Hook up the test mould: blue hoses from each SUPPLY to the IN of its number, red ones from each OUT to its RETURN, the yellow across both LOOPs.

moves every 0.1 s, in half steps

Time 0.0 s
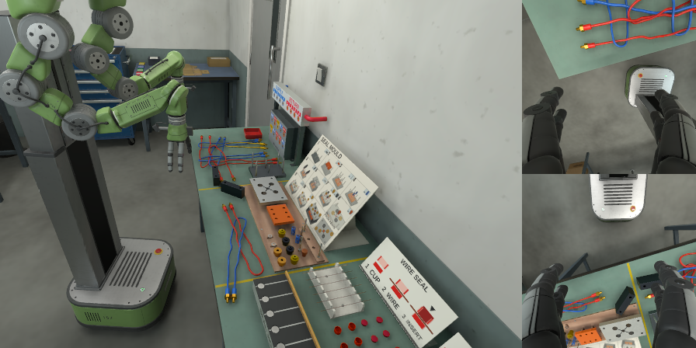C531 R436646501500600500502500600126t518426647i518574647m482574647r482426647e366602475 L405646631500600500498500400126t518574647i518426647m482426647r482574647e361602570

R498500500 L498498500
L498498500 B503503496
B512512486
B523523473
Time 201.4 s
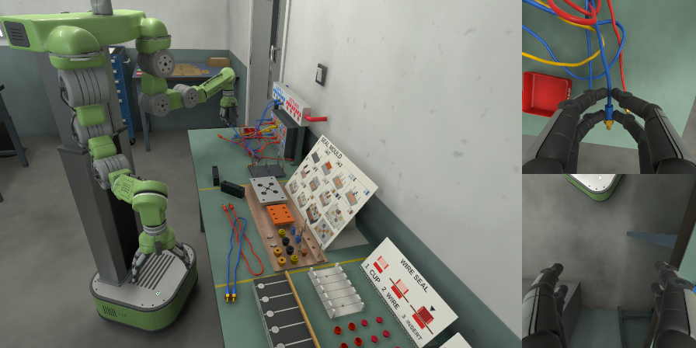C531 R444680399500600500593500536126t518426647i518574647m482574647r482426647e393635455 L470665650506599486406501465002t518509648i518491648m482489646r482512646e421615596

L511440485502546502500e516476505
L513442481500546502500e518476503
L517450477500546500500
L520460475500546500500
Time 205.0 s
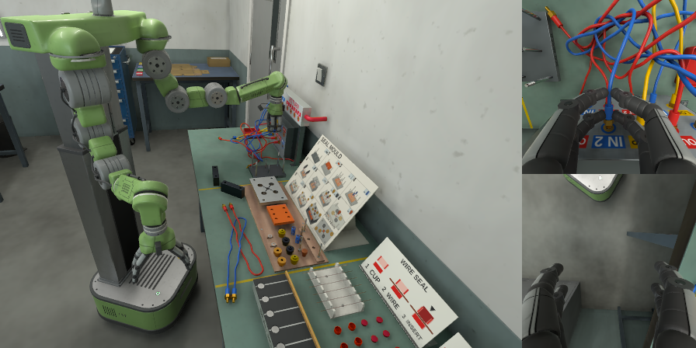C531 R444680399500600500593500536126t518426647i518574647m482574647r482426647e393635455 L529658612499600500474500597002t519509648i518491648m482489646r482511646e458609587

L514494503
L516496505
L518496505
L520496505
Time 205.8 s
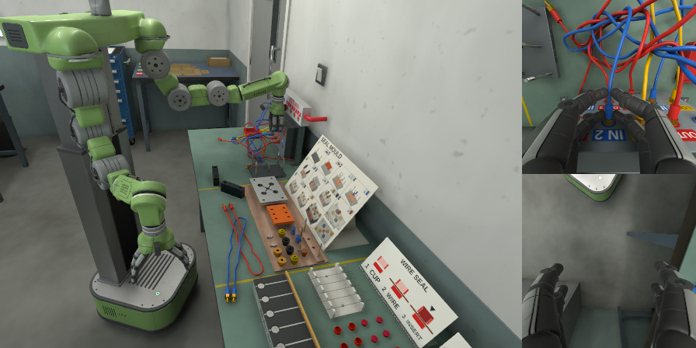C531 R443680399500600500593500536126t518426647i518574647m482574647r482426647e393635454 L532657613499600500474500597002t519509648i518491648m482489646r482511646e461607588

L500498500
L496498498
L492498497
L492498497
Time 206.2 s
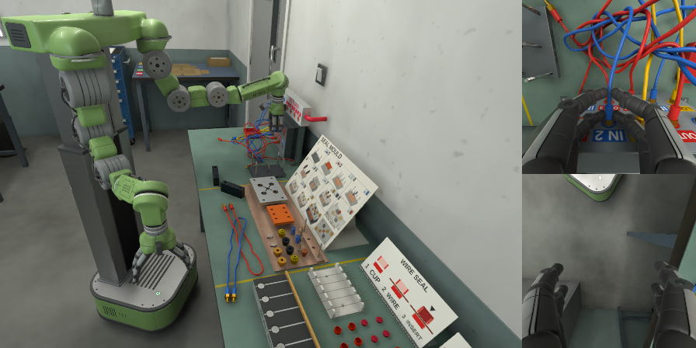C531 R444680399500600500593500536126t518426647i518574647m482574647r482426647e394635454 L531657612500600500474500597002t519509648i518491648m482489646r482512646e459608588

hold
hold
Lt500473484i500537474m500533479r500466479
L498498500t500487492i500520487m500518490r500481490
Lt500504498i500498497m500499499r500500499
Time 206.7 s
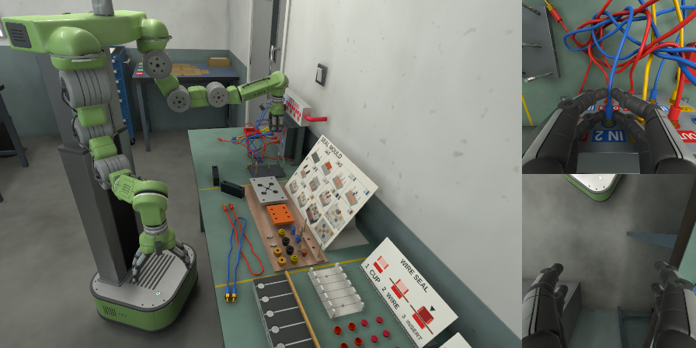C531 R444680399500600500593500536126t518426647i518574647m482574647r482426647e393635455 L531657612500600500474500597002t519509647i518491648m482489646r482512646e459608588

Lt500510500i500490499m500492501r500508501
Lt500511500i500488500m500491501r500509501
Li500489501m500492501r500508501
Lt500503500i500495500m500496500r500503500
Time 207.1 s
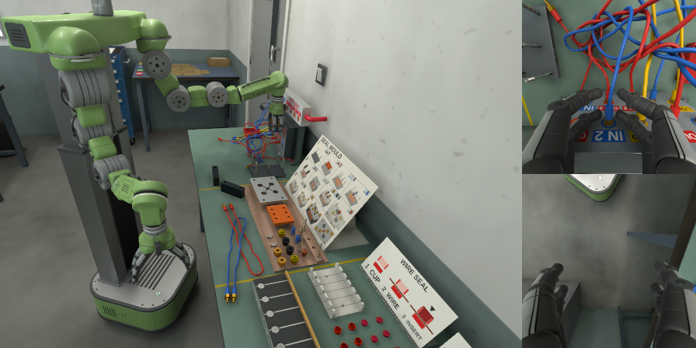C531 R444680399500600500593500536126t518426647i518574647m482574647r482426647e393635455 L531657612500600500474500597022t519520647i518481647m482481647r482519647e459608588

L496494498t500499500i500499500m500499500
L492480497t500499500i500501500m500501500r500499500
L482464497500498500500r500499500
L458460491500494502500
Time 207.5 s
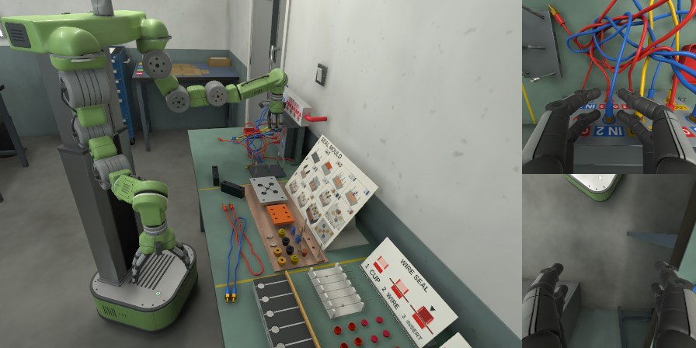C531 R444680399500600500593500536126t518426647i518574647m482574647r482426647e393635455 L530653612500600500473500596023t519519646i518481647m482480647r482520647e458606587

L435464486500490504500
L417472487500488504500
L408480490498486504500
L420488503498478504500
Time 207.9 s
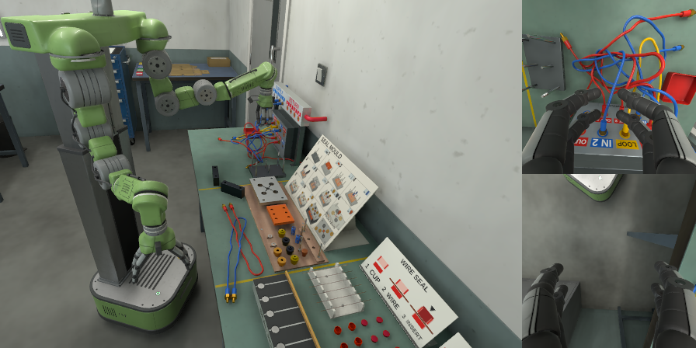C531 R444680399500600500593500536126t518426647i518574647m482574647r482426647e393635455 L516648609499600500467499594022t519519646i518481647m482480647r482519647e444605584

L437494518498468506500
L448500531496458506500
L451502541496452506500
L451502545496452506500
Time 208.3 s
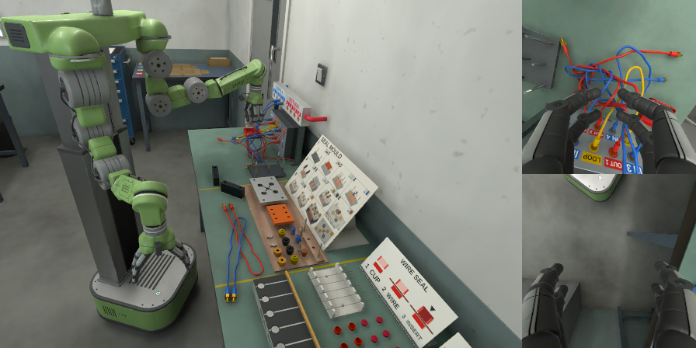C531 R444680399500600500593500536126t518426647i518574647m482574647r482426647e393635454 L501647615497600497439500579022t519519646i518481647m482480647r482519647e436604585

L451500545496452506500
L453502545496450506500
L455508545496450504500
L461512544496452504500
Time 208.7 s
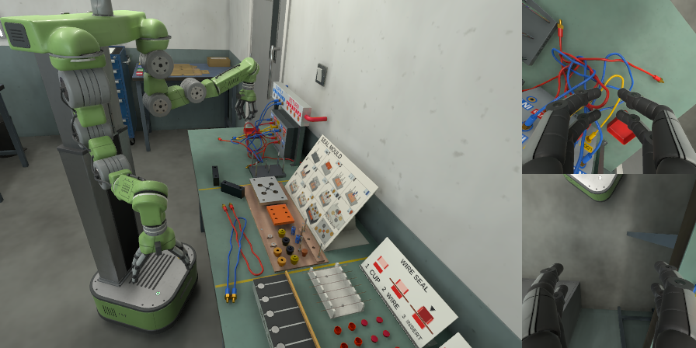C531 R444680399500600500593500536126t518426647i518574647m482574647r482426647e393635455 L491648625496600492414500551022t519519646i518481647m482480647r482519647e432606589

L467516540494452502500
Re500498500 L470520538494452502500e489512519
L472522538494452502500
L472524538494452500500
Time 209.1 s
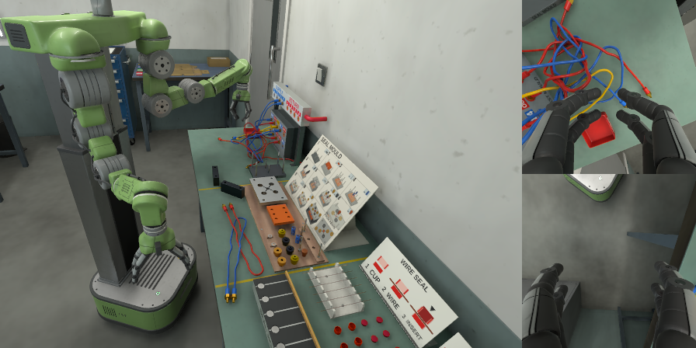C531 R444680399500600500593500536126t518426647i518574647m482574647r482426647e393635455 L485652632498599486402501521022t519519646i518481647m482480647r482519647e429607593

L474524538492452499500
L474526534492452501500
L476528531494452500500
L480540529494458500500
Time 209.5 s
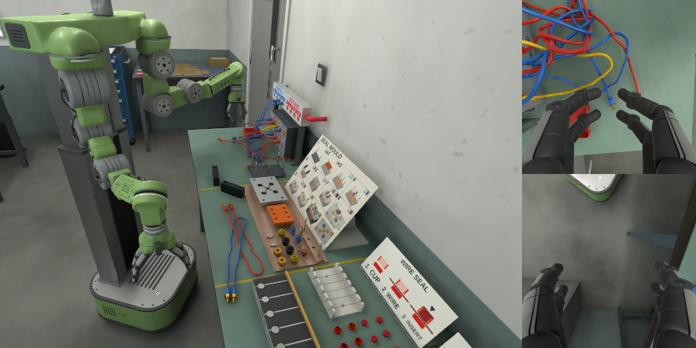C531 R444680399500600500593500536126t518426647i518574647m482574647r482426647e393635455 L480657640503598480401500484022t519519646i518481647m482480647r482519647e426609597

L482552525494464500500
L489570519494468498500
L493582514494470496500
L495566510496476496500
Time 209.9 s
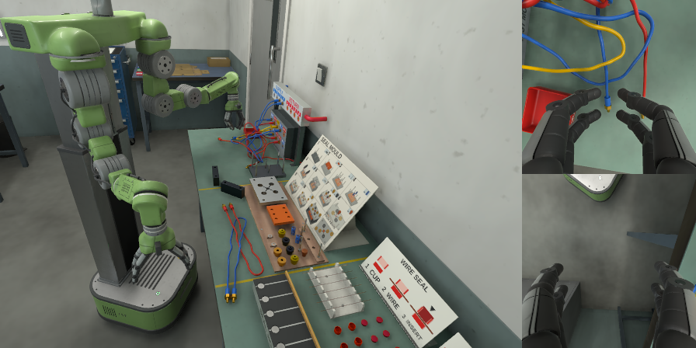C531 R444680399500600500593500536126t518426647i518574647m482574647r482426647e393635455 L477671645510597477410499457022t519519646i518481647m482480647r482519647e424617599

L496542504498486498500
L498518500500494498500
L498504500
hold
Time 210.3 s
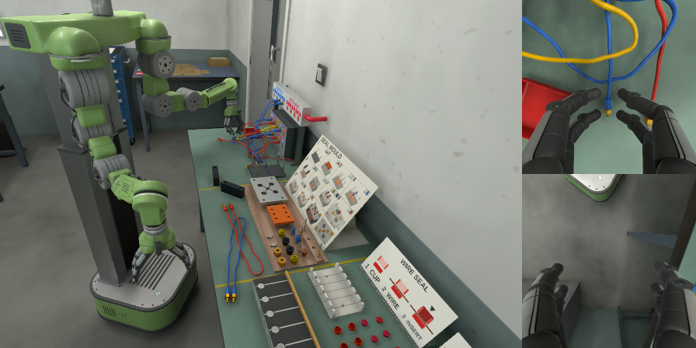C531 R444680399500600500593500536126t518426647i518574647m482574647r482426647e393635455 L477679646514596476414500449022t519519646i518481647m482480647r482519647e423620599

hold
L500506500492498495500t500498500i500502500m500502500r500498500
L500514500487498491500t500497499i500505498m500506498r500494498
L500520498488500493500t500498500i500501500m500502500r500498500
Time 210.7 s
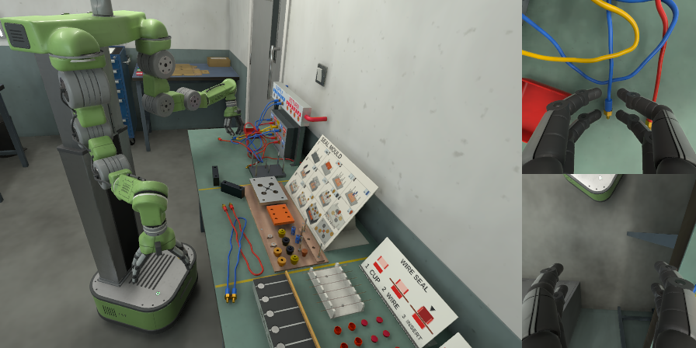C531 R444680399500600500593500536126t518426647i518574647m482574647r482426647e393635455 L477681646517594472415500448019t519518646i518482646m482482646r482518647e423620601

L502522494494500496500t500497499i500505498m500505498r500495498
L502520494t500500501i500499501m500498501r500502501
L500516494i500499501
L500508496
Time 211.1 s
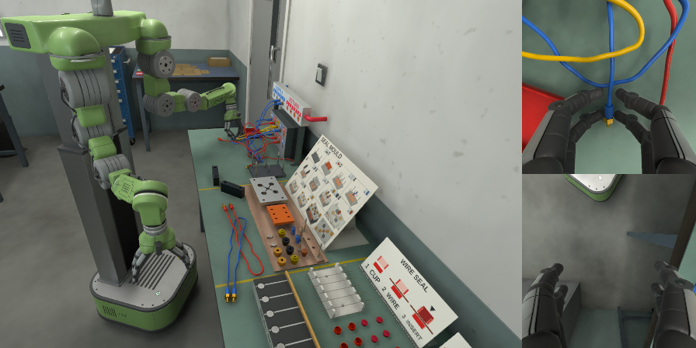C531 R444680399500600500593500536126t518426647i518574647m482574647r482426647e393635455 L478686645519593469415500448017t519517647i518484646m482484646r482516646e423622601

Lt500501500
hold
L498498500498500500500
hold
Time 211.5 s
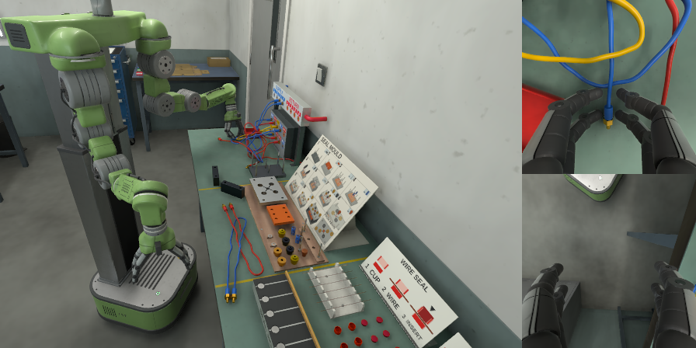C531 R444680399500600500593500536126t518426647i518574647m482574647r482426647e393635455 L478686645519593469415500448018t519518647i518483647m482482647r482517647e423622601

hold
hold
Lt500495500i500505500m500505500r500495500
hold
Lt500495500i500505500m500505500r500495500
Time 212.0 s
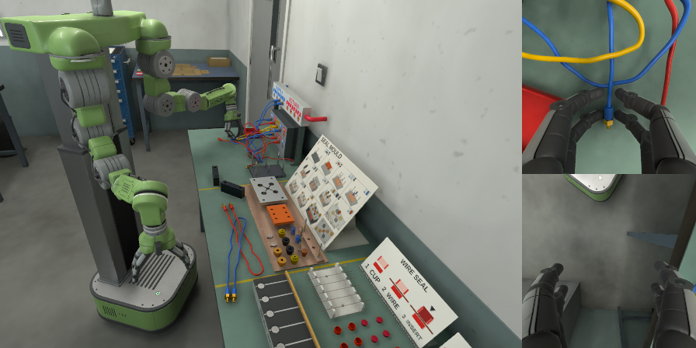C531 R444680399500600500593500536126t518426647i518574647m482574647r482426647e393635455 L478686645519593468415500448012t519514647i518486647m482485647r482515647e423622601

Lt500495500i500505500m500505500r500494500
Lt500495500i500505500m500501500r500499500
Lt500495500i500505500
Lt500495500i500506500
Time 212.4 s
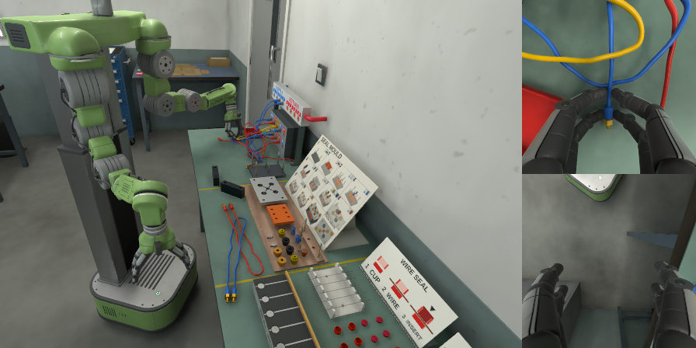C531 R444680399500600500593500536126t518426647i518574647m482574647r482426647e393635455 L478686645519593468415500448004t519510647i518490647m482486647r482513647e423622601

Lt500494499i500507499
Lt500493499i500508499
Lt500492497i500511496m500509497r500491497
Lt500481490i500526486m500524488r500475488
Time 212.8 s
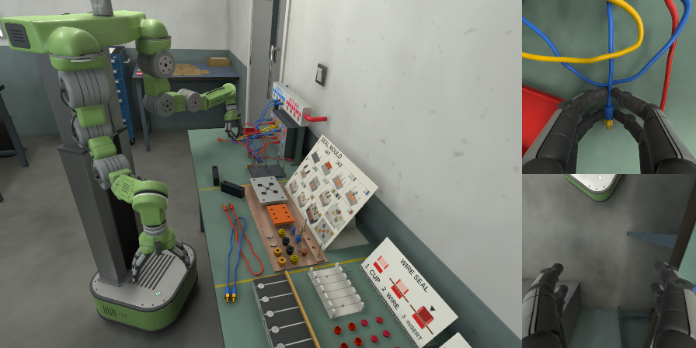C531 R444680399500600500593500536126t518426647i518574647m482574647r482426647e393635455 L478686645519593468415500448003t519510649i518490649m482486647r482514647e423622601

Lt500471483i500539474m500537478r500463478
L496490502t500468480i500542469m500539474r500460474
L494476508
L493470510m500538475
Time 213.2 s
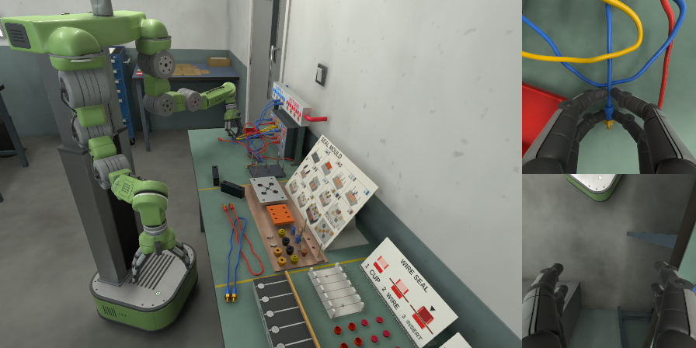C531 R444680399500600500593500536126t518426647i518574647m482574647r482426647e393635455 L478684646519593468415500448002t519509648i518491648m482489646r482511647e423621602

L493470510
L494476508500502500500
hold
hold
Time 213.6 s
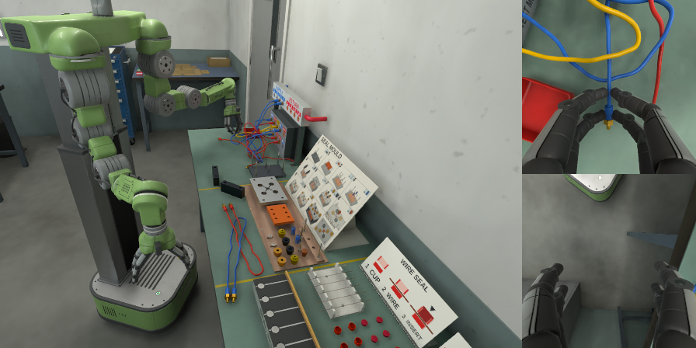C531 R444680399500600500593500536126t518426647i518574647m482574647r482426647e393635455 L477679648519593468414500448002t519509648i518491648m482489646r482511647e423618603

hold
L493482510508506505500
L489466519516512507500
L488452525519518509500
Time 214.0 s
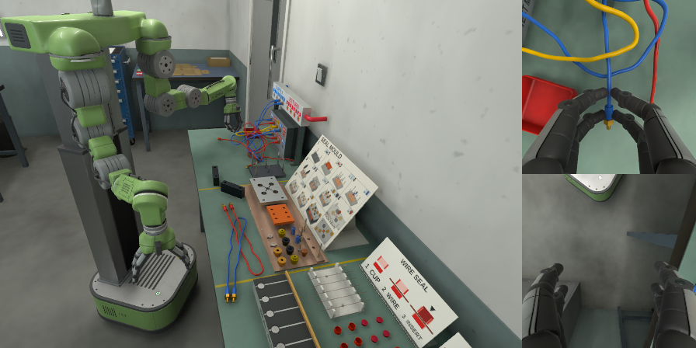C531 R444680399500600500593500536126t518426647i518574647m482574647r482426647e393635455 L476676650515595473412500452002t519509648i518491648m482489646r482511647e424617603

L488446525521520511500
L497450522522524507500i500542470
L503460516518530503500
L507464512516532503500
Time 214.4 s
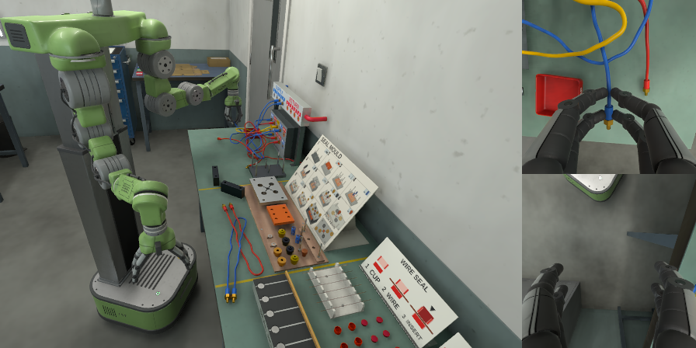C531 R444680399500600500593500536126t518426647i518574647m482574647r482426647e393635455 L475667655506599485406501467002t519509648i518491648m482489646r482511647e426613602

L511462513516532501500
L513462513518534501500
L513460511518534501500
L513460511516532503500
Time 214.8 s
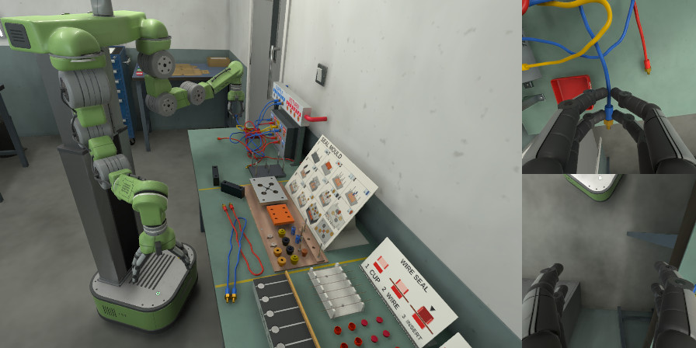C531 R444680399500600500593500536126t518426647i518574647m482574647r482426647e393635455 L478658658502600498400502495002t519509648i518491648m482489646r482511647e429612601

L515460511516532503500
L519460509516534501500
L522460505514534501500
L526460504508534499500
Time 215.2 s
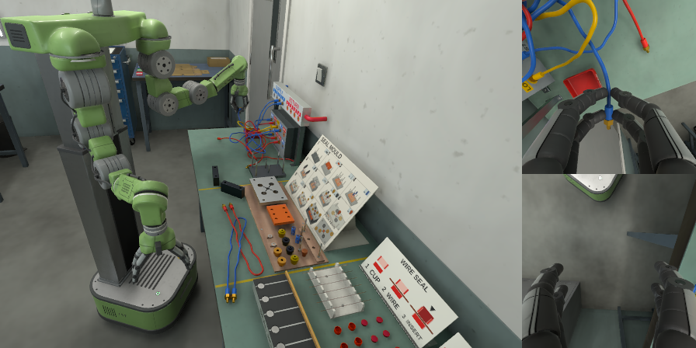C531 R444680399500600500593500536126t518426647i518574647m482574647r482426647e393635455 L483649661502600509402500521002t519509648i518491648m482489646r482511647e432611601

L532462502502536498500
L536462498502538498500
L538462496502538498500
L538464496502536498500
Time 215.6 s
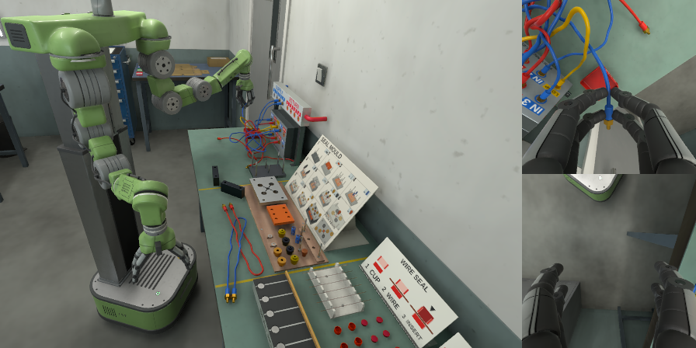C531 R444680399500600500593500536126t518426647i518574647m482574647r482426647e393635455 L491641661505599510412500548002t519509648i518491648m482489646r482511647e437607604

L538462496502536498500
L538462494502538498500
L536464496502536498500
L534470496500534500500
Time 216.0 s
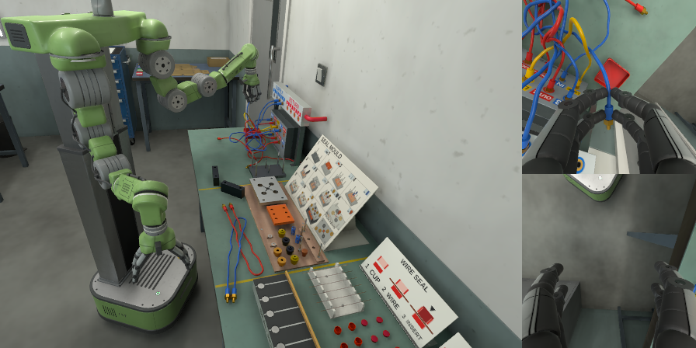C531 R444680399500600500593500536126t518426647i518574647m482574647r482426647e393635455 L500634660509599510429500570002t519509648i518491648m482489646r482511647e442602606

L536472494498534502500
L540474495498536506500e533458512
L542478495495536508500
L545480493495534510500
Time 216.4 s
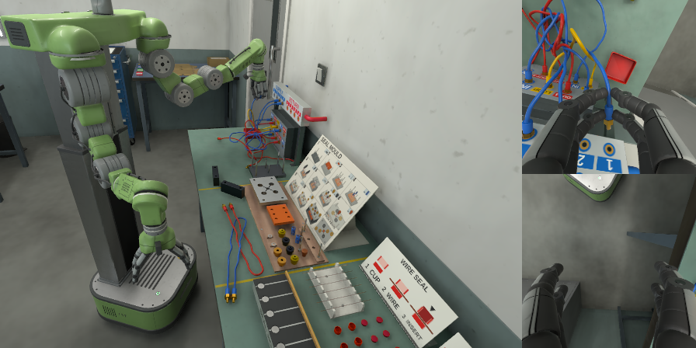C531 R444680399500600500593500536126t518426647i518574647m482574647r482426647e393634455 L508629659508600506447499585002t519509648i518491648m482489646r482511647e450593609

L543484491495534510500
L537484492495530508500
L526486494498524506500
L512490497500514502500
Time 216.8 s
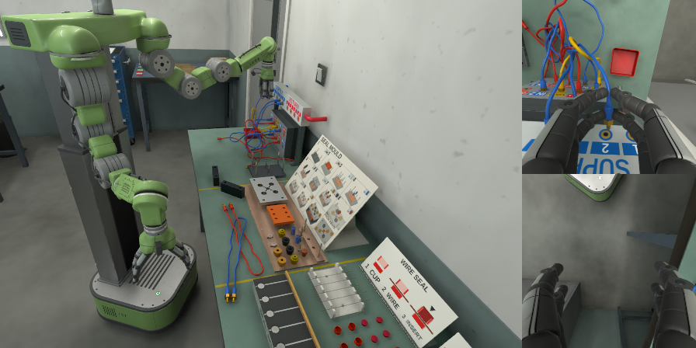C531 R444680399500600500593500536126t518426647i518574647m482574647r482426647e393634455 L518626657500600501471500596002t519509648i518491648m482489646r482511647e459585612

L502494498
hold
L496496498500500500500
hold
